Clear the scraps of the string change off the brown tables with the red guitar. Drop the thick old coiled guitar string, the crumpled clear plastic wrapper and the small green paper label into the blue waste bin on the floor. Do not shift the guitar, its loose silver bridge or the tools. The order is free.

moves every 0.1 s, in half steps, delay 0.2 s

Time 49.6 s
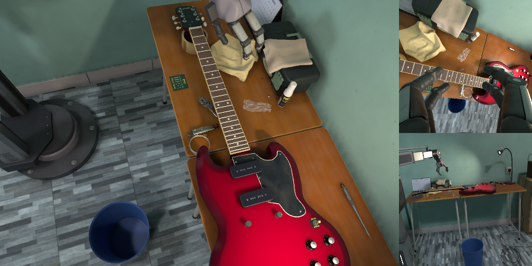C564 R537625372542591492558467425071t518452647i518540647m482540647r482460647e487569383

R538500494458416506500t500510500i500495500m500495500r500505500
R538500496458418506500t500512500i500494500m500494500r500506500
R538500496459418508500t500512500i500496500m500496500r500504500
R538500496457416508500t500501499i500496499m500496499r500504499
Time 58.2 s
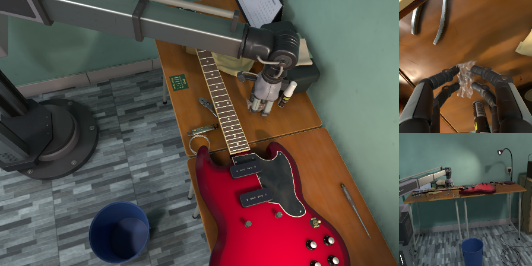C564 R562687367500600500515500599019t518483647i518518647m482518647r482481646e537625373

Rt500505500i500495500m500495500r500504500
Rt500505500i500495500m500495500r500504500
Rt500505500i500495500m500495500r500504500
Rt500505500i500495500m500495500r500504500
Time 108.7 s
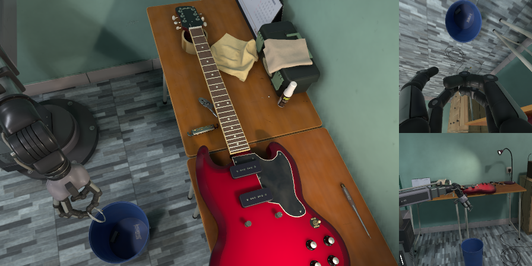C564 R443696288526591468577500563021t518442646i518479606m482494635r482486647e411639327

R500556500e503544495
R500554500e502544498
R500554500e502544498
R500554500e502544500
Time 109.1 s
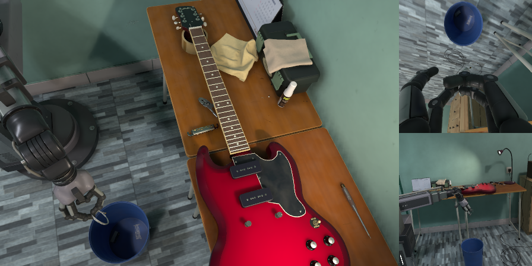C564 R443706289525592470577500563021t518442646i518479606m482494635r482486647e411648327

R500554500e500544500
R500554500e500544500
R500554500e502544498
R500554500e502544498
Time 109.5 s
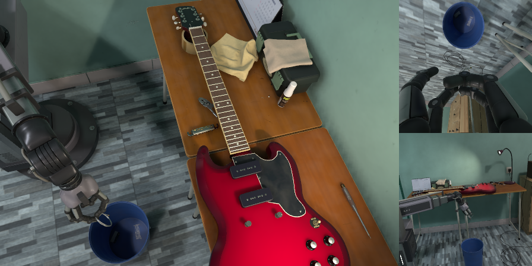C564 R443716289525592470577500563021t518442646i518479606m482494635r482486647e411659327

R500554500e502542498
R500556500e502544498
R500552500e500544500
R500552500e500544500
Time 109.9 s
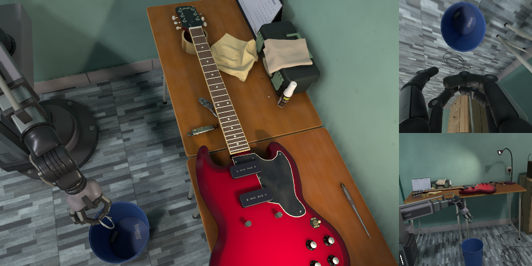C564 R443726289525592470577500563021t518442646i518479606m482494635r482486647e411669327

R500554500e502544500
R500556500e502544498
R500556500e502544498
R500552500e500544500
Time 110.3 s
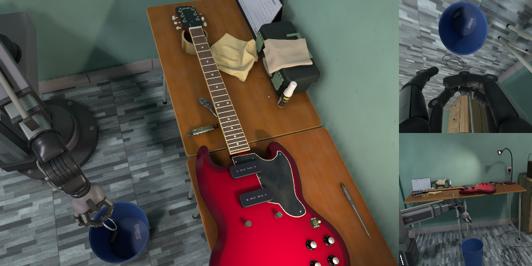C564 R443736288525592470577500563021t518442646i518479606m482494635r482486647e411678327

R500552500e500544500
R500554500e500544500
R500554500e502544498
R500552500e502544500
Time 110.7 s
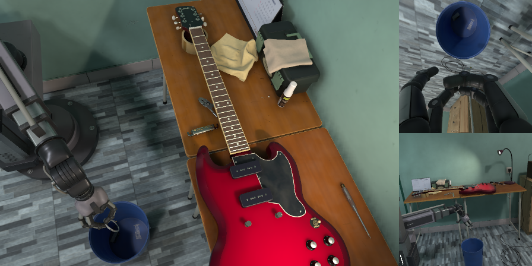C564 R443746289525592469577500563021t518442646i518479606m482494635r482486647e411688327

R500556500e502544498
R500556500e502544498
R500552500e500544500
R500554500e500544500
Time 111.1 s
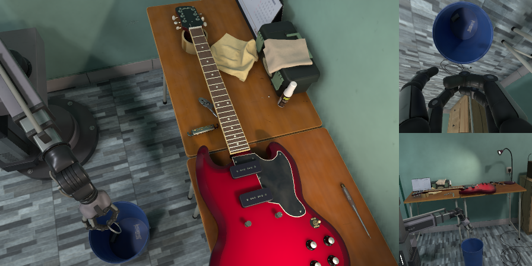C564 R443756288525592470577500563021t518442646i518479606m482494635r482486647e411699327

R500554500e500544500
R500556500e502544498
R500552500e500544500
R500554500e502544500
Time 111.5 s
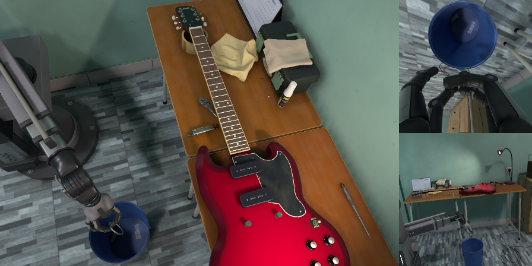C564 R443766288525592469577500563021t518442646i518479606m482494635r482486647e411709327

R500554500e502544500
R500554500e502544500
R500550500e500544500
R500546500e497544505
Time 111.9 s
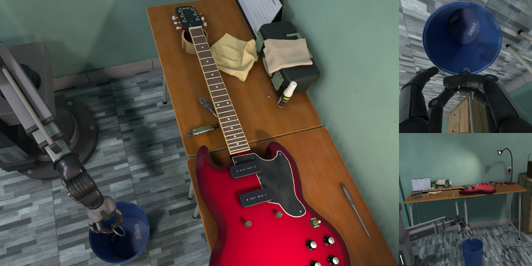C564 R443776288525592469577500563021t518442646i518479606m482494635r482486647e411719327

R500536500e497538505
R500528500e498528502
R500516500e500516500
R500510500e500510500
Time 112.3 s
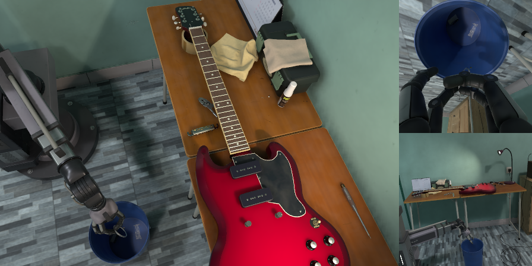C564 R443785288526591468577500563021t518442646i518479606m482494635r482486647e411728327

hold
hold
hold
Rt500502500i500502504m500504502r500499500
Rt500508501i500548538m500562511r500459498
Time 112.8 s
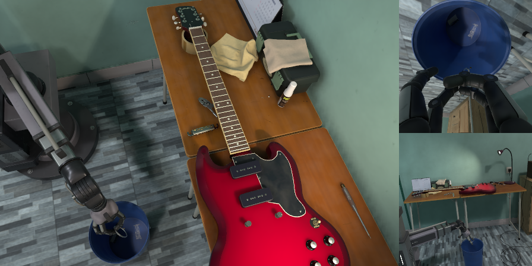C564 R443787288526591468577500563021t518442646i518479606m482494635r482486647e411731327

Rt500507501i500565539m500576507r500450495
Rt500503501i500558531m500561504r500460496
Rt501500500i500542508m500519498r500488498
Rt500499500i500520501m500494501r500504501
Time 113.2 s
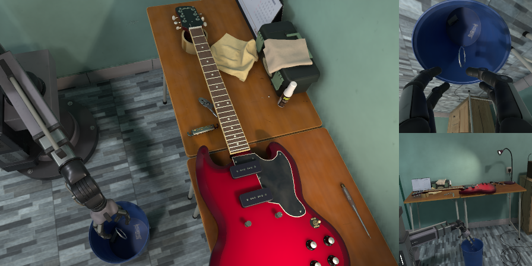C564 R443787288526591468577500563057t518448647i518522643m482549647r482450647e411731327

Rt500502499m500490502
hold
hold
hold
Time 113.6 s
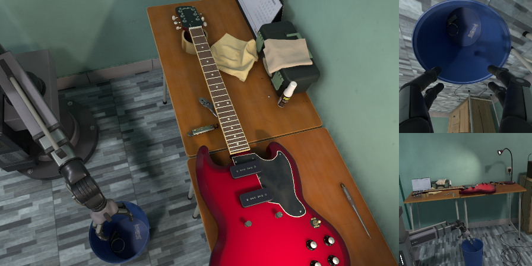C564 R443787288526591468577500563085t518449647i518550647m482553646r482448646e411731327

Rm500499500
hold
hold
hold
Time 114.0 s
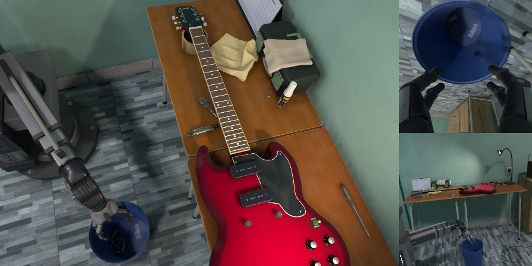C564 R443787288526591468577500563085t518450647i518551647m482552647r482448646e411731327

hold
hold
hold
hold
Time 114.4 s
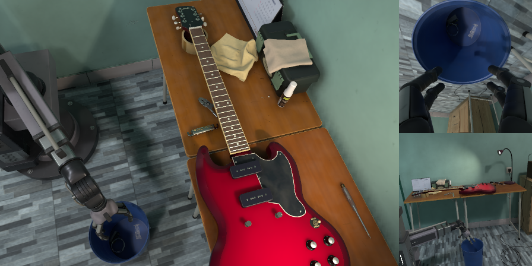C564 R443787288526591468577500563085t518450647i518551647m482551647r482448646e411731327

hold
hold
R500494500
R500482500e500482500
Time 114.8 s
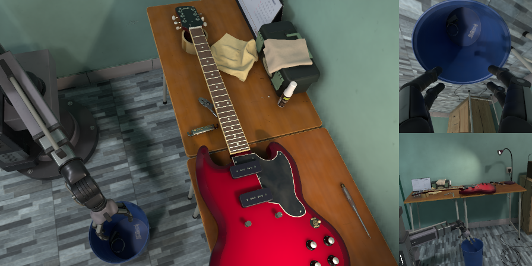C564 R443787288526591468577500563085t518450647i518551647m482551647r482448646e411731327

R500466500e500468500
R500454500e498458502
R500444500e495456507
R500442500e495456507
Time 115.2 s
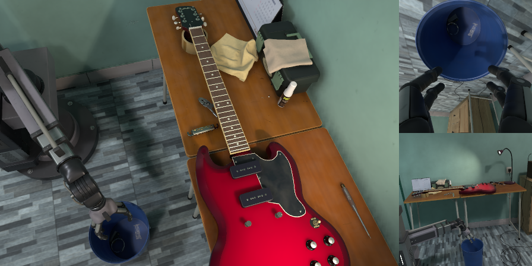C564 R443782288526591468577500563085t518450647i518551647m482551647r482448646e411727327

R500444500e497456505
R500446500e498456502
R500448500e500456500
R500446500e500456502
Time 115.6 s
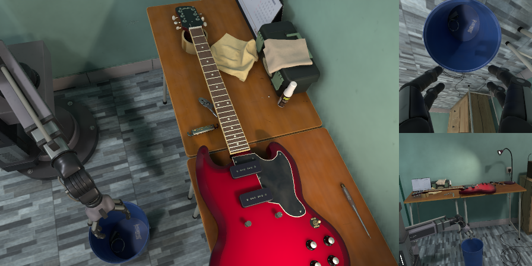C564 R443771288527590467577500563085t518450647i518551647m482551647r482448646e410717328

R500446500e500456502
R500448500e500456500
R500458500e505456495
R500474500e503470495
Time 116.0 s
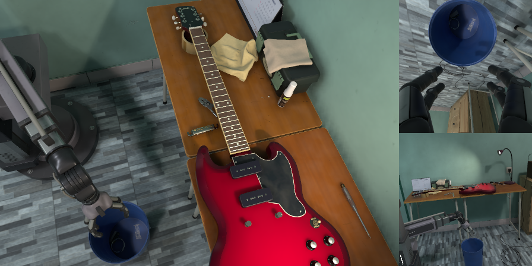C564 R443761288527591467577500563085t518450647i518551647m482551647r482448646e410707328

hold
hold
hold
hold
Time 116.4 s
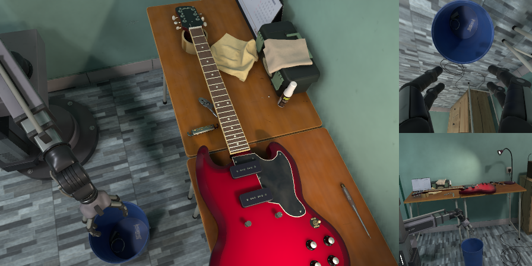C564 R443757288526591468577500563085t518450647i518551647m482551647r482448646e411700327

hold
hold
hold
hold
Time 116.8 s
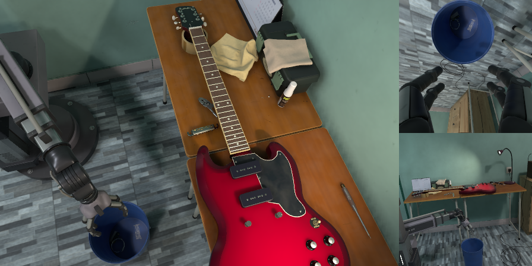C564 R443757288526591468577500563085t518450647i518551647m482551647r482448646e411701327

hold
hold
hold
hold
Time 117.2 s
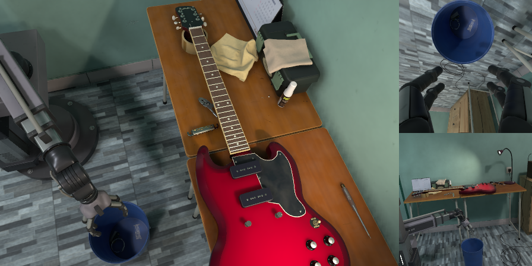C564 R443757288526591468577500563085t518450647i518551647m482551647r482448646e411701327

done
